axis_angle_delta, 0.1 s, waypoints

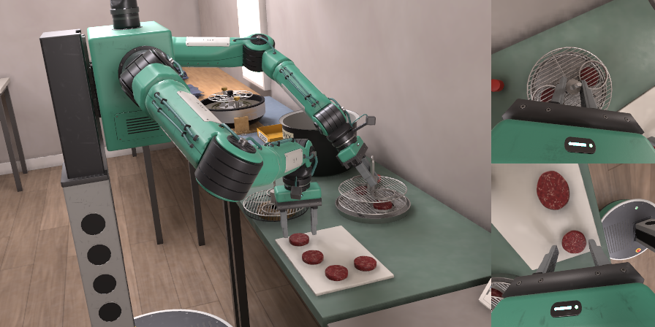R 384 -357 38, 0 -1 -100, -98 20 0, 62. L 651 -248 90, 45 -35 -82, -62 -78 0, 28. Base. Camera -40 -1515 677, 23 91 -34, 96 -28 -8

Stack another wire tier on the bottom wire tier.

right position: -0.1 0.0 -0.1; rotation: 0.06 -0.27 -0.96 0.3
left position: 0.0 0.0 -0.1; rotation: 0.91 -0.41 0.12 0.1; gripper: 4.6
base: 0.1 0.0 -0.1
